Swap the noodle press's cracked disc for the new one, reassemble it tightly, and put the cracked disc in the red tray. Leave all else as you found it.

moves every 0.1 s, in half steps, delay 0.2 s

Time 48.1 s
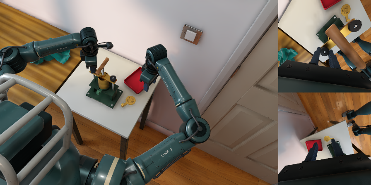C560 R531723387500600500438500422045e560683320 L464737414499600500523500403028e394691389

L500496502502392500500
L500494502502392500500
L500494502500392500500
L500494502502392500500
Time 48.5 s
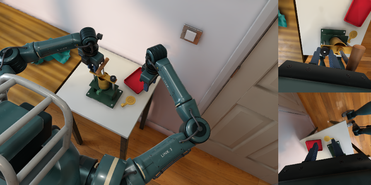C560 R531723387500600500438500422045e560683320 L464737414499600500587501450028e395692389

L500494502502392500500e500510498
L500494502500392500500
L500494502502392500500
L500494502502392500500
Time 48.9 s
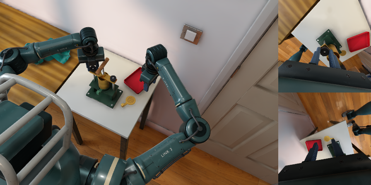C560 R531723387500600500438500422045e560683320 L464737414500600500596500529028e395694389

L500494502500390500500
L498496500500392500500
L500500500500400500500
L500502500500436500500
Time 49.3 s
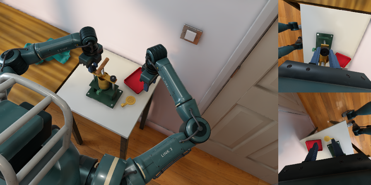C560 R531723387500600500438500422045e560683320 L464736414500600500544500590028e395695388

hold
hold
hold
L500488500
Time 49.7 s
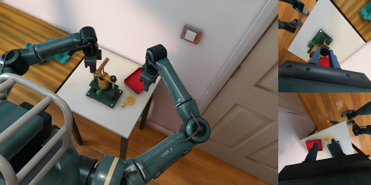C560 R531723387500600500438500422045e560683320 L464736414500600500497500600028e395696388

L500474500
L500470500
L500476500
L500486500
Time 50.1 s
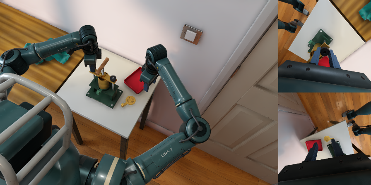C560 R531723387500600500438500422045e560683320 L464733414500600500498500600028e396695388

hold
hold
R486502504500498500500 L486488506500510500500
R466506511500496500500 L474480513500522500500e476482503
